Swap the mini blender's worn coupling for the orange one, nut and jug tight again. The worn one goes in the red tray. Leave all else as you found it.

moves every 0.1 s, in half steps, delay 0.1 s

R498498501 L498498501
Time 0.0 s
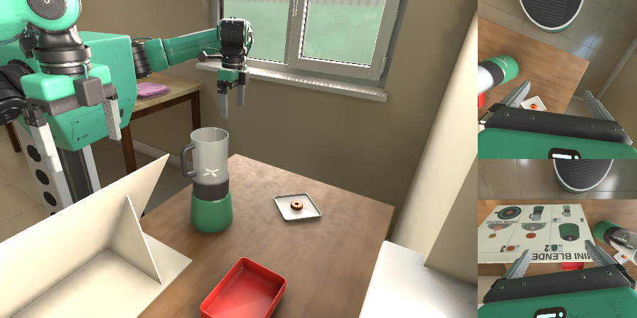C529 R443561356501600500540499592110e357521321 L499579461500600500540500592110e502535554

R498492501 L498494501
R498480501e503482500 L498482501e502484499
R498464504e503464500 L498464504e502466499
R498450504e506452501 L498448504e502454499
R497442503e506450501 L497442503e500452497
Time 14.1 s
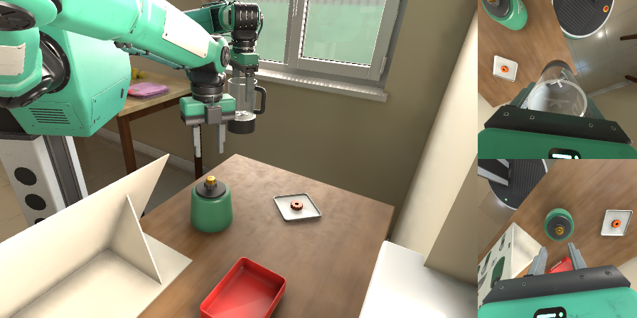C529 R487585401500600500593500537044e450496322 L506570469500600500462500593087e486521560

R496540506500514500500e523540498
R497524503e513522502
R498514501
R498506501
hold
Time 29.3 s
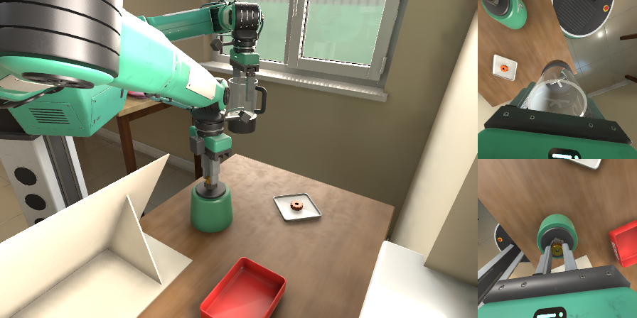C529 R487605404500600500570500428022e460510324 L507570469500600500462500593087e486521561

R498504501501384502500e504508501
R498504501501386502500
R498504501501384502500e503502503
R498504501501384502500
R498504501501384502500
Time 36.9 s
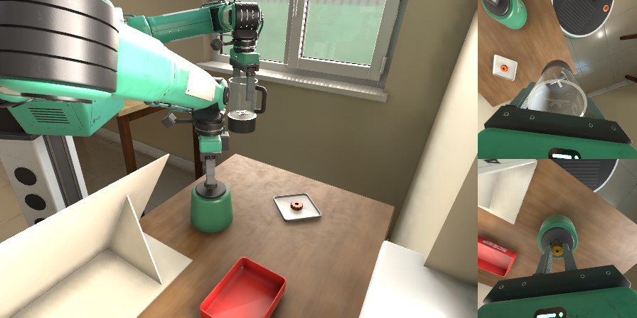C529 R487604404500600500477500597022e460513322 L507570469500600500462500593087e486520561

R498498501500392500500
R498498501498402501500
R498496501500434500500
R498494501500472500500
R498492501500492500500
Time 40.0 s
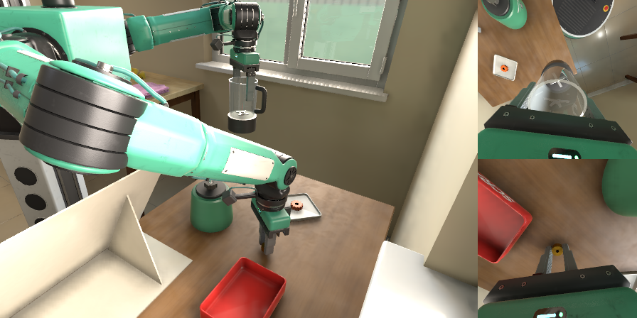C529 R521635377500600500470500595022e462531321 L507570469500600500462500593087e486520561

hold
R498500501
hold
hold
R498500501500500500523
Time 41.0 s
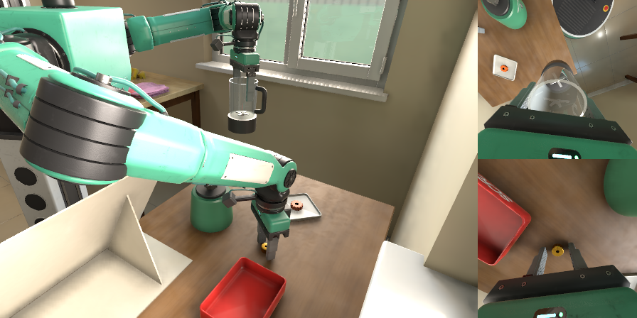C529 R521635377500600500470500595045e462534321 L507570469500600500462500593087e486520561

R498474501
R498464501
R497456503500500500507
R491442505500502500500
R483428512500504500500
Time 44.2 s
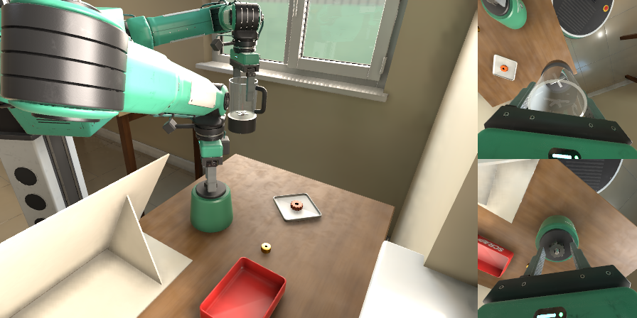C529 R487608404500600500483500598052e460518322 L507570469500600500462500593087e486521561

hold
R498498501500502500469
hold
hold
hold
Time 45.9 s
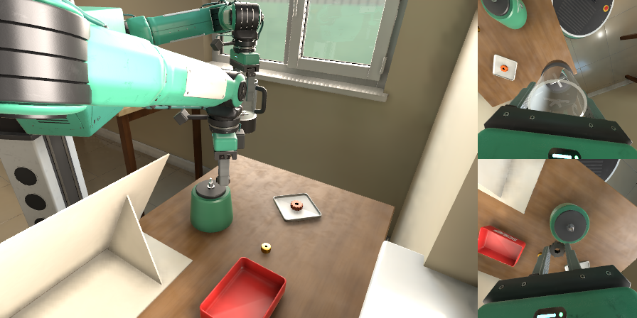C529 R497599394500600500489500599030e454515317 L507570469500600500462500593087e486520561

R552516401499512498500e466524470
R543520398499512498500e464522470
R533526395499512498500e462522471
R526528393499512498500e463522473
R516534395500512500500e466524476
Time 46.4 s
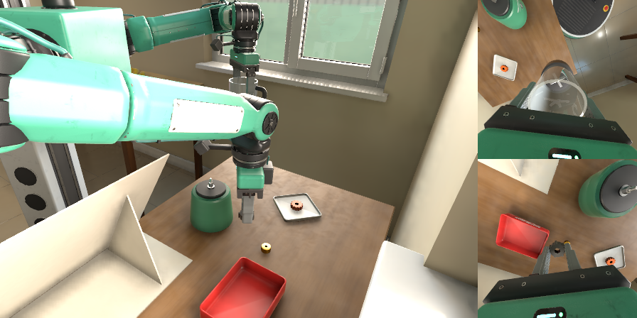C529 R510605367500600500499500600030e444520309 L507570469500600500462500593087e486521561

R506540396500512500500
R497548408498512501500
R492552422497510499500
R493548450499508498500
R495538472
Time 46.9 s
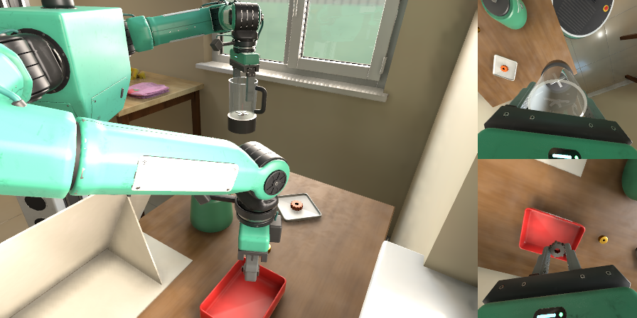C529 R511617343500600500509500600030e434527302 L507570469500600500462500593087e486520561

R497524491
R497512499
R499504503
hold
hold
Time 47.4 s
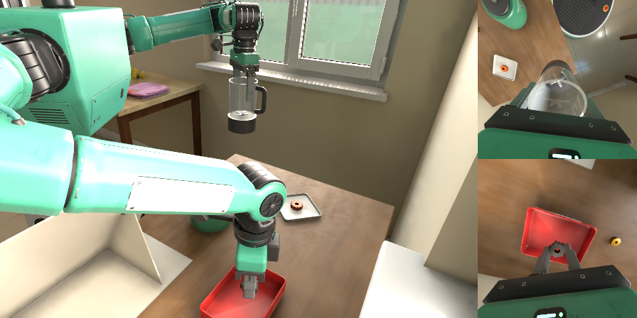C529 R510623341501600500511500599030e433530301 L507570469500600500462500593087e486520561

R496498501
hold
R492504503
R487518507
R485534505e504524501
R491546503
R494544502
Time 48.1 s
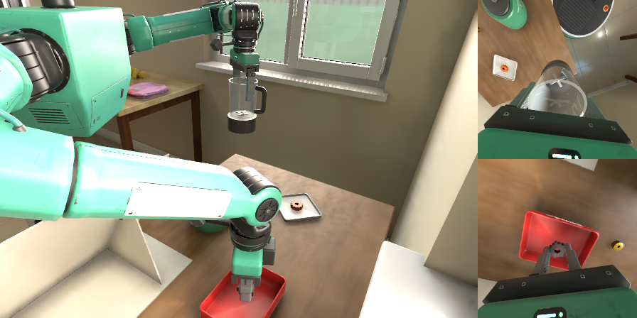C529 R508627341500600500510500599030e433532301 L507570469500600500462500593087e486520561

R499532503
R499518503
hold
hold
hold
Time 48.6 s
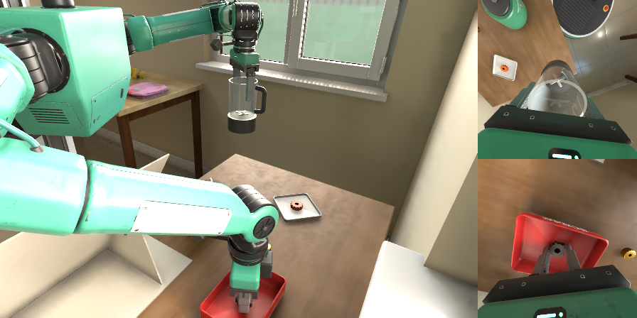C529 R508634341501600500510500599030e435535302 L507570469500600500462500593087e486520561

R498498501
hold
hold
hold
R499498503500500500516
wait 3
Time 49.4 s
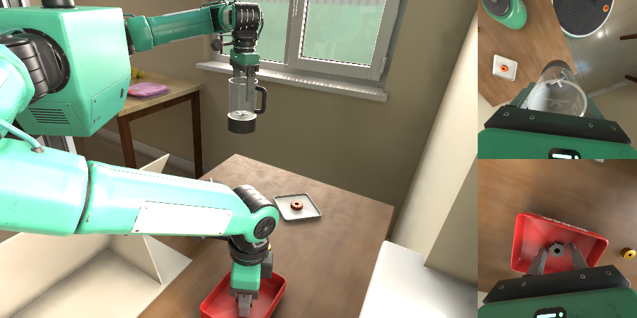C529 R508634341500600500510500599046e435535302 L507570469500600500462500593087e486520561

hold
R496488501
R496476501
R496460501
R497448503500500500506
R505450513
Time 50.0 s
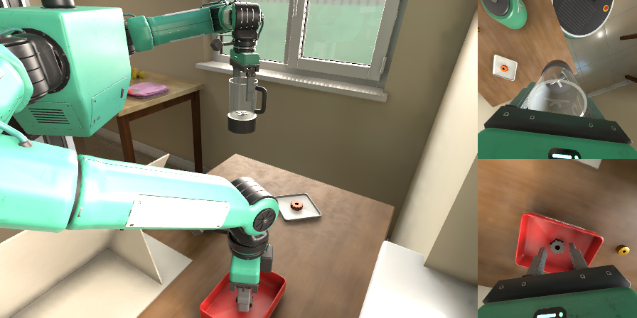C529 R508628341501600500511500599046e433534301 L507570469500600500462500593087e486520561

R512464528
R527474552498500501500
R538480573e568488536
R546486590e580486546
R551488597e585490555
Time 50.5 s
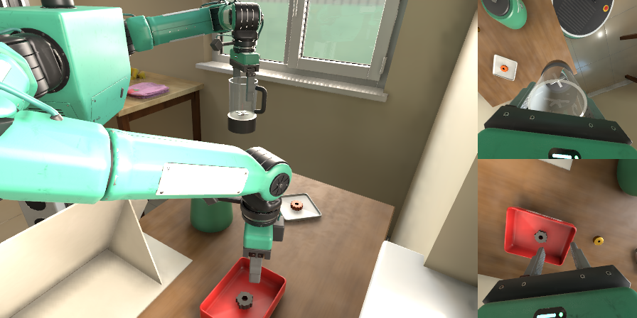C529 R515621353500600500511500599052e440531305 L507570469500600500462500593087e486520561

R551492599e585494561
R551494599
R552498600
R552498600
R552500599
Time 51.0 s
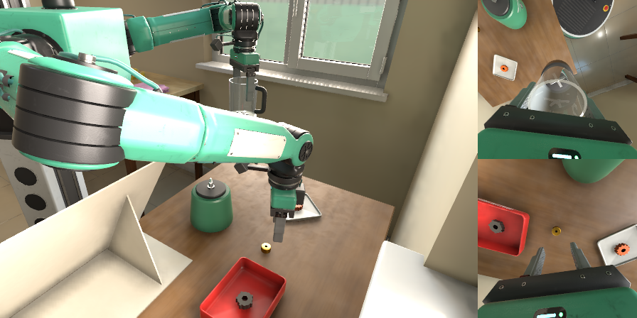C529 R529620379500600500511500599052e461529320 L507570469500600500462500593087e486521561

R554500600
R552504599e565510588
R551506599
R549510591
R541512581
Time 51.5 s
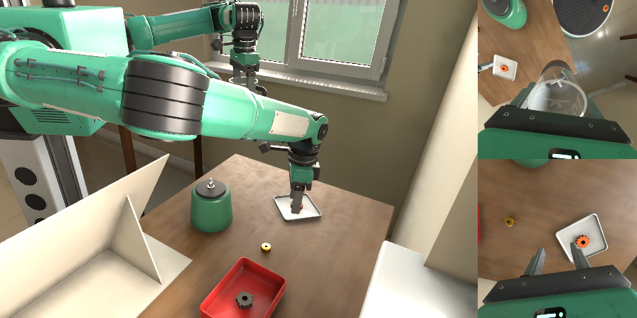C529 R543622404499600500511500599052e478532342 L507570469500600500462500593087e486520561

R529514560
R520512540
R509512520
R503508509
R501504502
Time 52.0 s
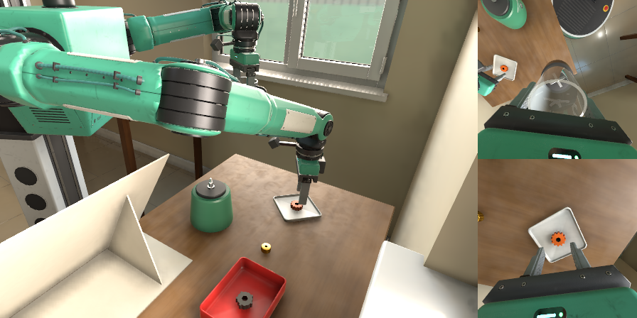C529 R549626416500600500511500599052e485537356 L507570469500600500462500593087e486520561

hold
hold
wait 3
R494502502499506498500
R489508504499512498500
R484516503500518500500
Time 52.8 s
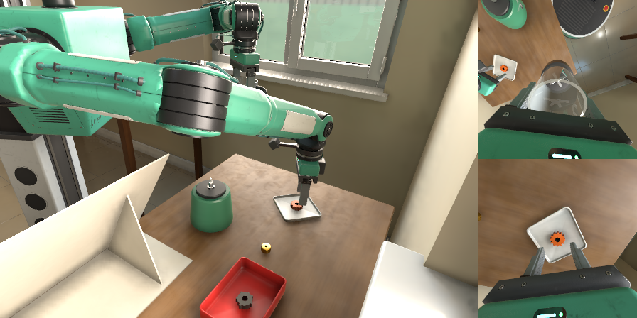C529 R549626416500600500512500599052e485537356 L507570469500600500462500593087e486520561

R486522503500522500500
R490522501500524500500
R494518502500520500500
R498514501500512500500
R498512501
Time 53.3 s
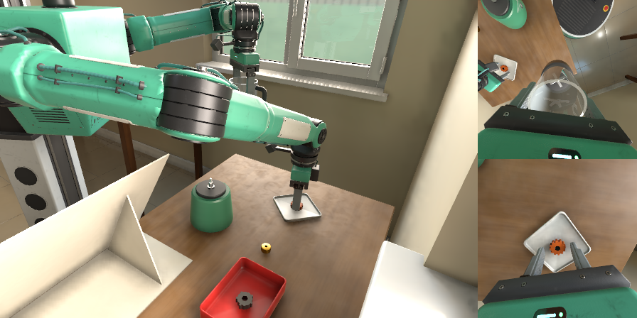C529 R547632417500600500530500595052e485539356 L507570469500600500462500593087e486520561

R497508499
hold
hold
R498498501499500498469
hold
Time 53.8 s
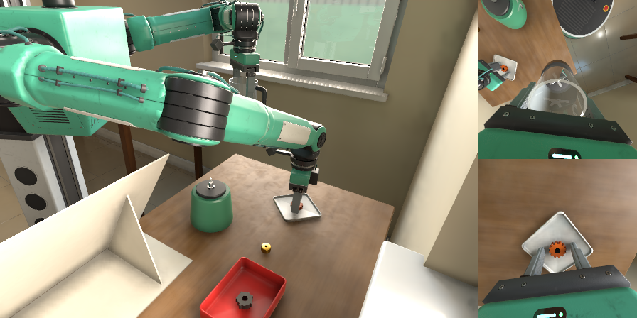C529 R547634417500600500532500595052e485541357 L507570469500600500462500593087e486520561

hold
hold
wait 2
R497488499
R496478499
R484464497503496501500
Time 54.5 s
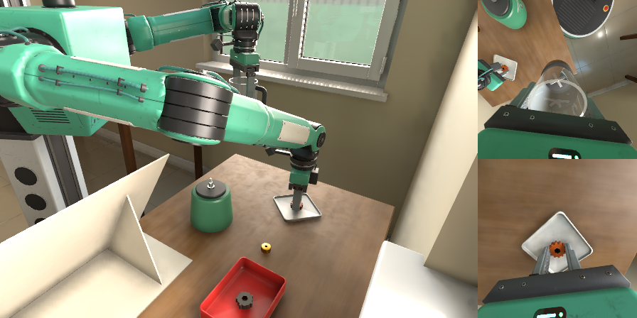C529 R547633417501600499532500595030e485540357 L507570469500600500462500593087e486520561

R468452494503490501500e491470475 Le501502497
R447440487501484502500e482454460
R426434483501482502500
R413432482501480502500
R409432481500478500500
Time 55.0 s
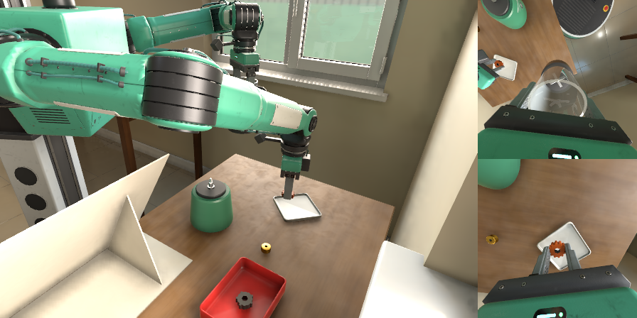C529 R537621415500600501523499597030e481531348 L507570469500600500462500593087e486520561

R408436479498478501500
R406438480499478503500
R404442479499478503500e456464448
R400446480501478502500e456468452
R397450479501478502500e454474455
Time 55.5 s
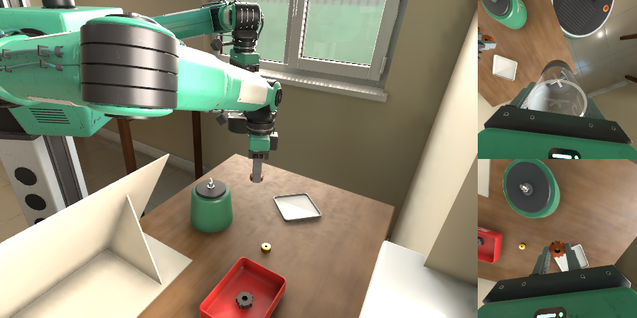C529 R514605410500600501503499600030e470520332 L507570469500600500462500593087e486520561

R399458478499478503500e454480455
R411474481498480501500e461490463
R425492486499484503500e470498470
R451510492501490502500
R471520495500494500500
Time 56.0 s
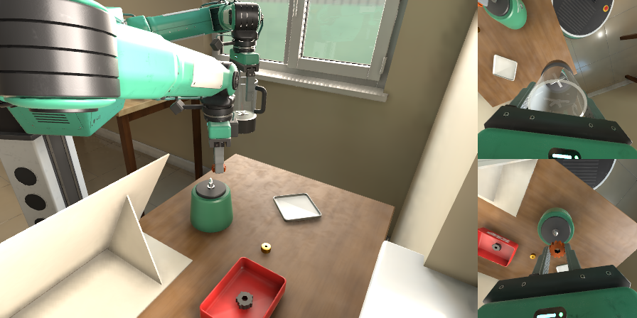C529 R490596405500600500485500599030e459515321 L507570469500600500462500593087e486520561

R487520498
R494514500
hold
hold
hold
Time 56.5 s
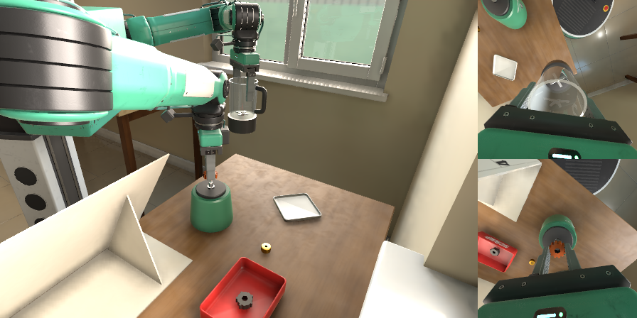C529 R487601404500600500483500599030e458518320 L507570469500600500462500593087e486520561

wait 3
R499500503
R501504504
R501506502
R498508501
R496510501
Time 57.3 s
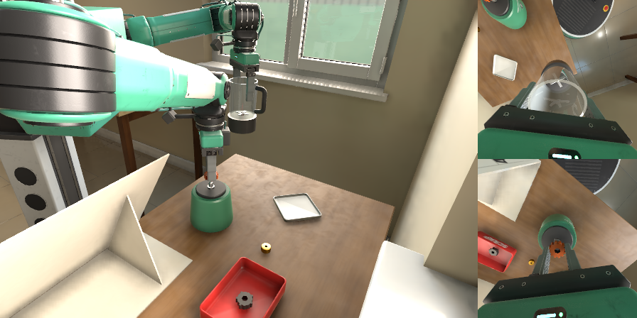C529 R487602404500600500483500599030e459518320 L507570469500600500462500593087e486520561

R496510501
R498508501
R498508501
R498508501
R498510501
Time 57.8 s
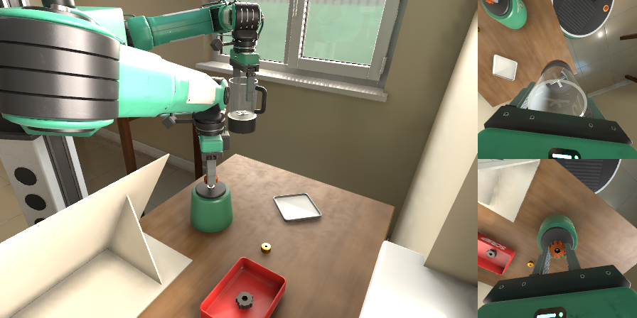C529 R487605404500600500483500598030e459520320 L507570469500600500462500593087e486520561

R498510501
R498510501
R498508501
R498508501
R499508503
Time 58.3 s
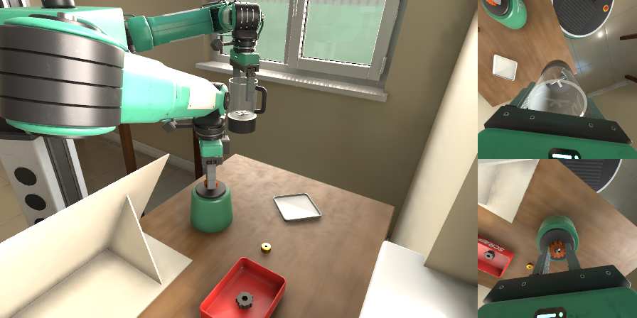C529 R487607404500600500483500598030e460521320 L507570469500600500462500593087e486520561

R499510503
R499514503
R498498501
hold
hold
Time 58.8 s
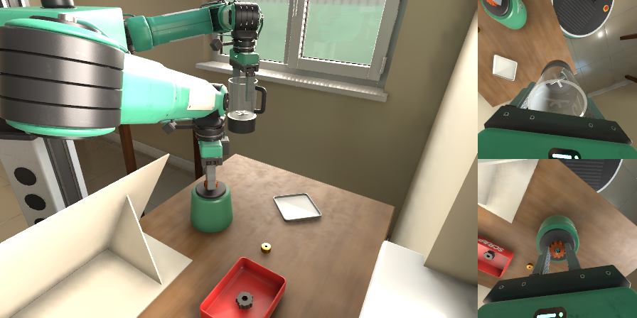C529 R487608404500600500483500599030e460522321 L507570469500600500462500593087e486520561

hold
hold
hold
R499498503500500500516
hold
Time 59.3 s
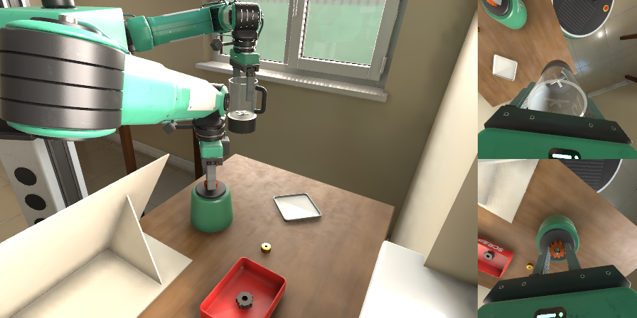C529 R487608404500600500483500599030e460522320 L507570469500600500462500593087e486520561

hold
hold
R498494501
R498482501
R498470501
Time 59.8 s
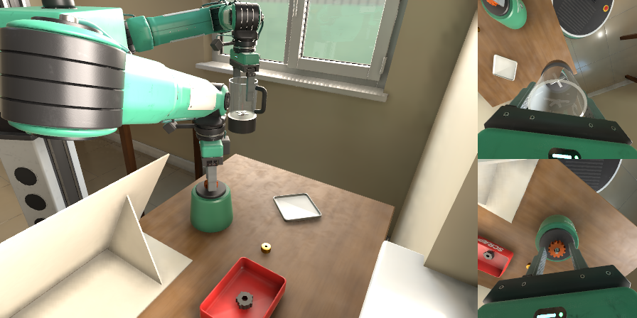C529 R487607404500600500483499599046e460521321 L507570469500600500462500593087e486520561

R496464501
R503466501
R515472501
R536484500
R560498496e516498516
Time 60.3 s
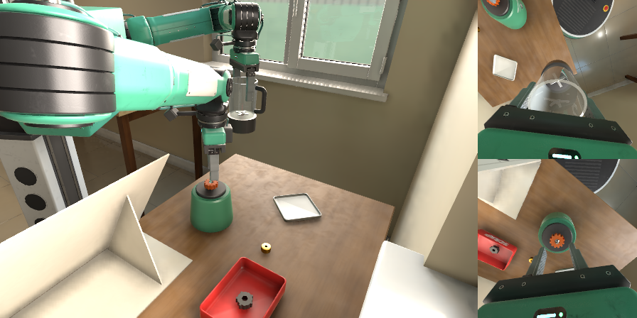C529 R489599404500600500483500598046e459518320 L507570469500600500462500593087e486520561

R579510485e519506517
R587522471e517518513
R586534455500500500500e510524503
R577542441e503526497
R563550431
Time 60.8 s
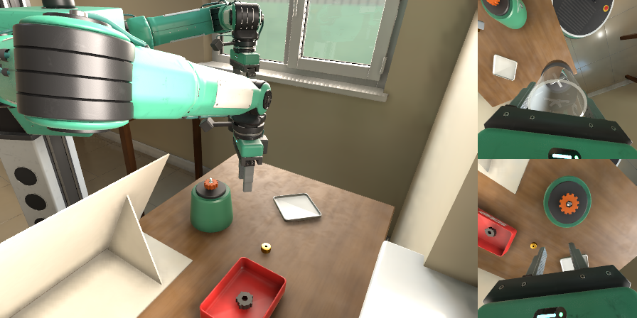C529 R511605397499600500483499598046e462521323 L507570469500600500462500593087e486520561

R550556425
R534560427
R520562436
R511556452
R505544473
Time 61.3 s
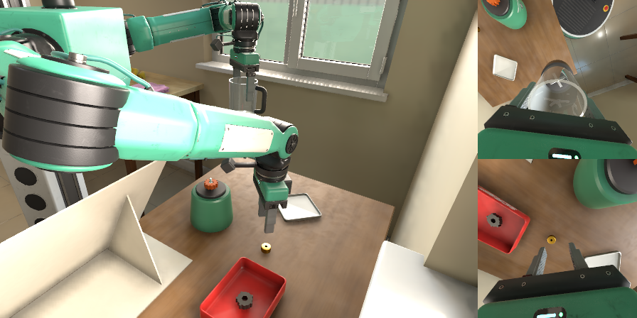C529 R521621379499600500483500598046e459529319 L507570469500600500462500593087e486520561

R500530489
R499518496
R498508501
hold
R496498501
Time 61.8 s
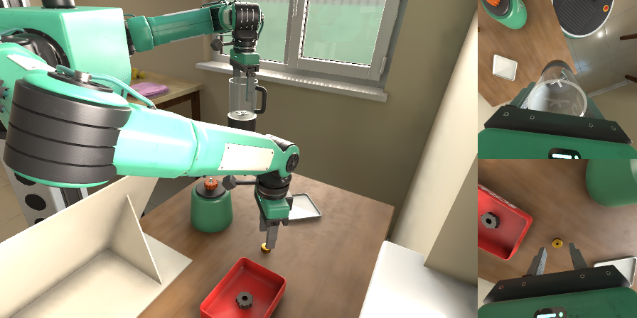C529 R522627377500600500483500598046e459533318 L507570469500600500462500593087e486520561

R496498501
hold
hold
R498508501e510498509
R500520500e509508507
R500528500e509518507
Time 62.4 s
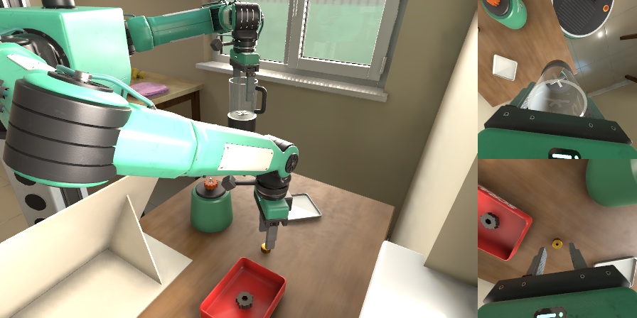C529 R521628377500600500483500598046e459533319 L507570469500600500462500593087e486520561

R498532501e509520507
R498528501e510516509
R499514503e506510506
R499506503e505506502
Re504504505
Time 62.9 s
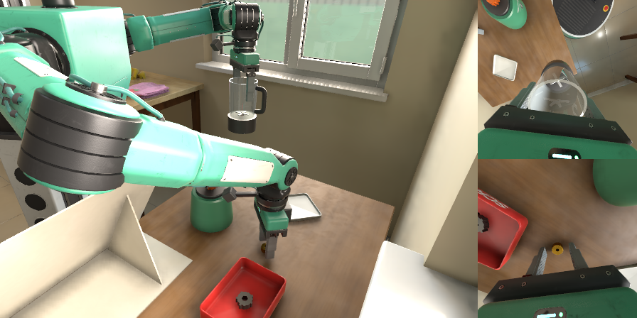C529 R522635377500600500483500598046e461536320 L507570469500600500462500593087e486520561

R498498501
R496498501500500500468
hold
R498498501
hold
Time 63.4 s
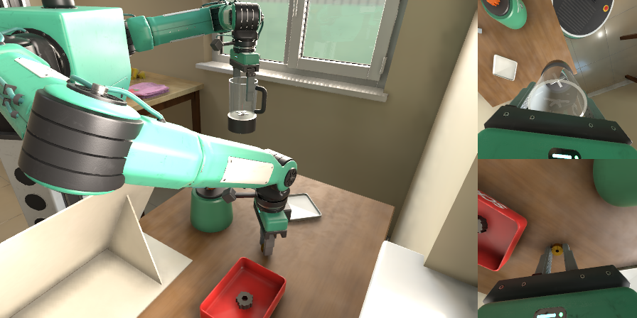C529 R522635377500600500483500598022e461536320 L507570469500600500462500593087e486520561

hold
hold
R498488501
R498476501
R496458501
R493444505
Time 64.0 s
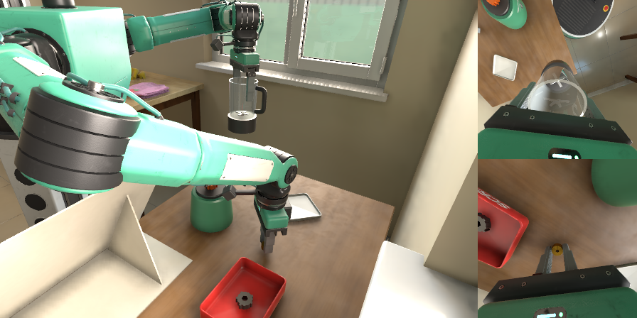C529 R522632377500600500483500598022e460536319 L507570469500600500462500593087e486520561

R485422512
R473410520e487456492
R460408531
R447414542
R434426553
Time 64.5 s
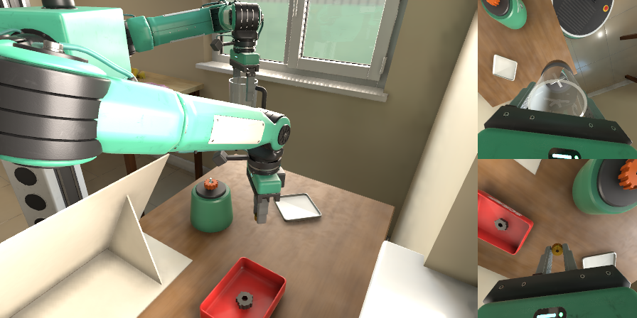C529 R515612382500600500483500598022e456526316 L507570469500600500462500593087e486520561

R425440558
R420456562e503474508
R419466565
R424478561
R432490554
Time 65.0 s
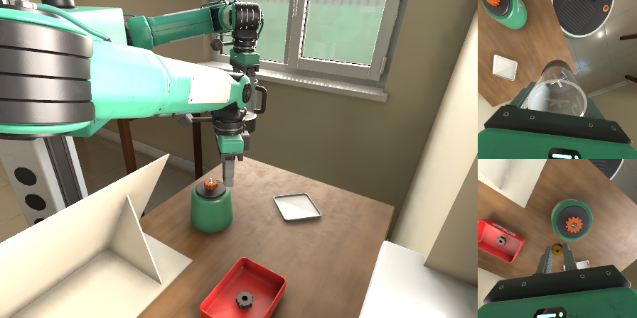C529 R496599397500600500483500598022e455519316 L507570469500600500462500593087e486520561

R451500541
R469508526
R483510512
R491510505
hold
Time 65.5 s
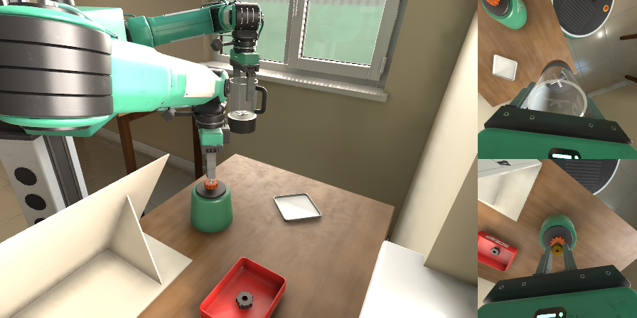C529 R487600404500600500483499598022e458519319 L507570469500600500462500593087e486520561

hold
hold
R496498501
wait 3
R499500503
R499502503
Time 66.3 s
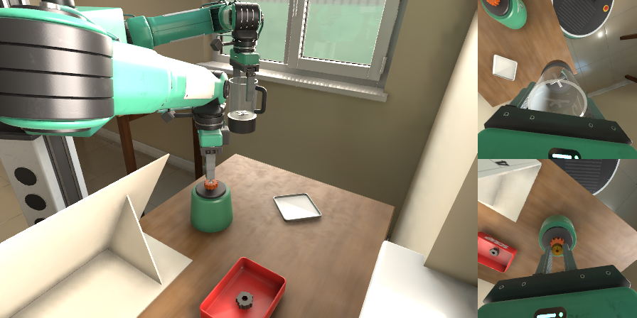C529 R487601404500600501483499598022e458519319 L507570469500600500462500593087e486520561

R497504503
R496504501
R498504501
R498506501
R498506501
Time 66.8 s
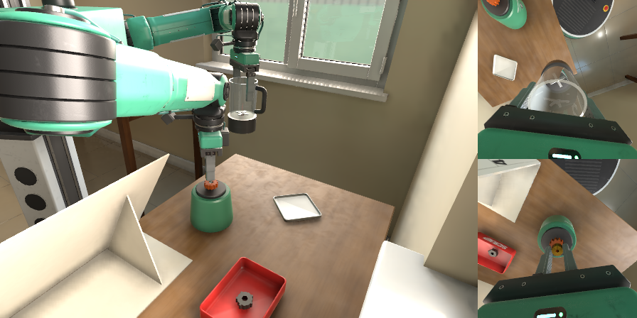C529 R487602405499600501483499598022e459520320 L507570469500600500462500593087e486520561

R498498501
hold
hold
hold
hold
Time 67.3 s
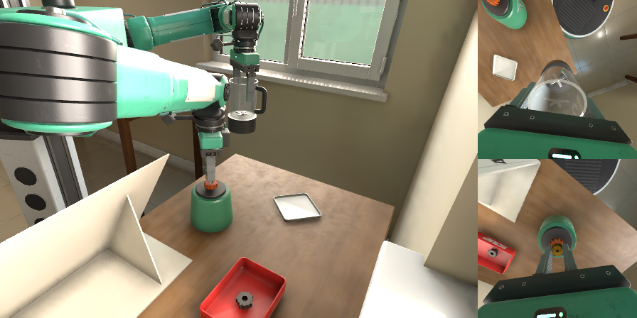C529 R487602405500600501483499598022e459520320 L507570469500600500462500593087e486520561

hold
R498500501
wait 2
R497502503
hold
R494502502
hold
R495502498
hold
